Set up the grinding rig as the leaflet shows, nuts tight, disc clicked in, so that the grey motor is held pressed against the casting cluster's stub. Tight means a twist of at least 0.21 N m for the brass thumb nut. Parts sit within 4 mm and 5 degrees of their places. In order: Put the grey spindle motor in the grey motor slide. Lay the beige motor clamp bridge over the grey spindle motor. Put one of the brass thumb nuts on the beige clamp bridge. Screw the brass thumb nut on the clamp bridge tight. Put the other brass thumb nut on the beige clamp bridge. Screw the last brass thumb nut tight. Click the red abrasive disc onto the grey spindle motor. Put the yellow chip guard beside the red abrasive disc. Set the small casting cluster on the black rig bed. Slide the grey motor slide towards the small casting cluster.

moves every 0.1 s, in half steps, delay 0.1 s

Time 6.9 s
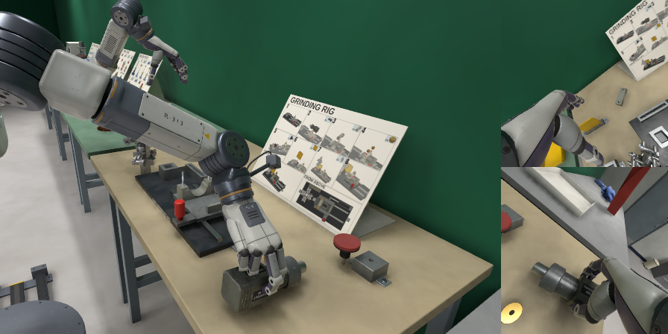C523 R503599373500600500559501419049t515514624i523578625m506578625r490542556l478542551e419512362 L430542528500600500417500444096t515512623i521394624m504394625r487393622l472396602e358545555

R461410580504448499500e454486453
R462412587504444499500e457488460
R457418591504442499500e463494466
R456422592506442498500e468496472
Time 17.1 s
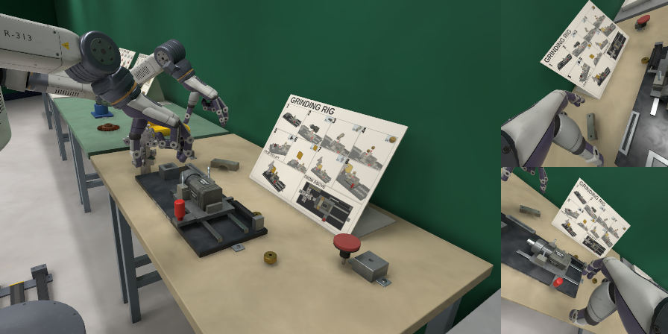C523 R452562411500600500588500548071t515504624i523590626m506590625r490541566l478539559e381498334 L463572513499600500400499504096t515512623i523394624m506394625r490460566l479461559e374556552

L554600562500534497500
L550592554500532497500
L538580541502524499500
L527568527500516500500
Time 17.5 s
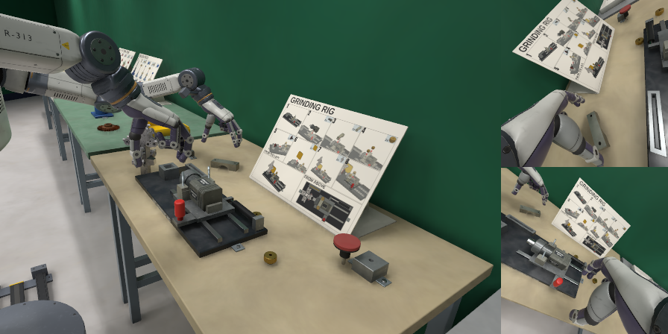C523 R452562411500600500588500548071t515504624i523590626m506590625r490541566l478539559e381498334 L474592525500600500404500528096t515512623i523394624m506394625r490460566l479461559e373561551

L512548514
L504530505
L500514500
L500506500502500499500
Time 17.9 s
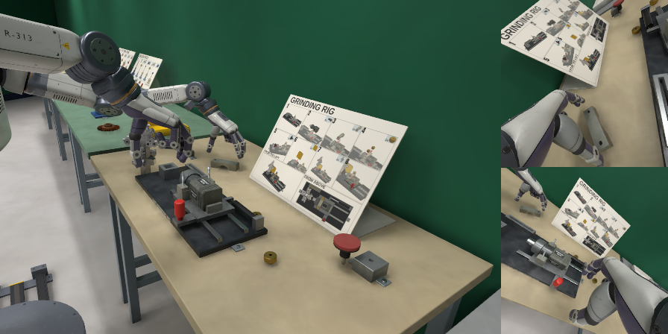C523 R452562411500600500588500548071t515504624i523590626m506590625r490541566l478539559e381498334 L476601527499600500405500532096t515512623i523394624m506394625r490460566l479461559e374563548

hold
L500500500
hold
L500504500
L500512500
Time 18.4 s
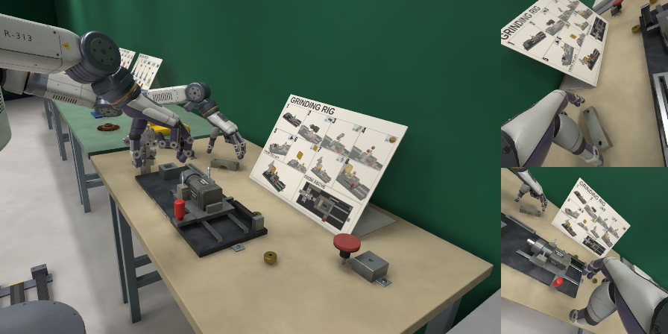C523 R452562411500600500588500548071t515504624i523590626m506590625r490541566l478539559e381498334 L476601527500600500405500532096t515512623i523394624m506394625r490460566l479461559e374563548

L502526499
L502538499
L500538500
L500526500
